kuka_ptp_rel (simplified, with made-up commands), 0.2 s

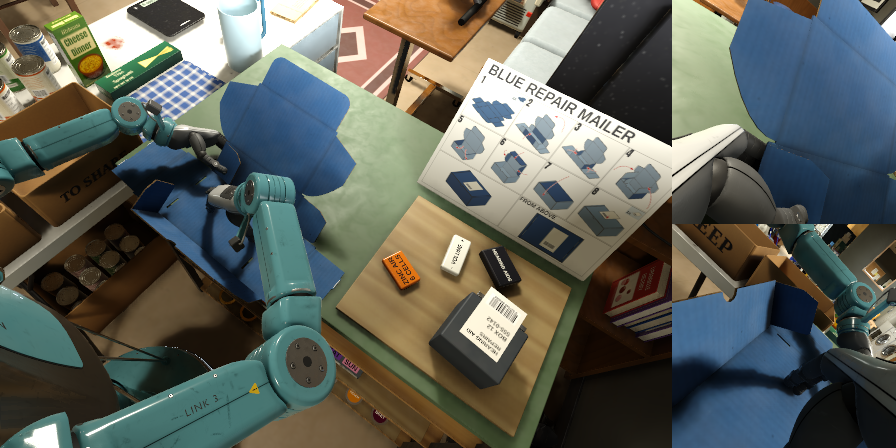R joints 59 24 -69 82 83 -59 -46, 470 -29 15, 1 3 -100, 1 100 3, 96, tips 15 -10 122, 21 106 124, 4 106 125. L joints 34 16 -22 66 79 -52 29, 565 73 27, -14 -94 -30, -93 2 37, 18, tips 16 -31 123, 21 -66 124, 5 -63 123. Torso joints 335. Base. Camera 244 -395 720, 45 23 -86, 59 -80 9

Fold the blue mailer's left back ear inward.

R: PTP_REL {A1 0.01, A2 -0.05, A3 0.01, A4 -0.11, A5 0.04, A6 -0.02, A7 -0.07}
R: GRIP(86.0)
L: PTP_REL {A1 0.06, A2 -0.03, A3 0.00, A4 -0.13, A5 0.03, A6 -0.01, A7 -0.06}
L: GRIP(37.4)
L: SET_thumb({thumb_x -0.2, thumb_y 7.9, thumb_z 1.0})
L: SET_index({index_x 0.0, index_y -1.2, index_z 1.0})
L: SET_middle({middle_x -0.8, middle_y -5.8, middle_z 1.4})
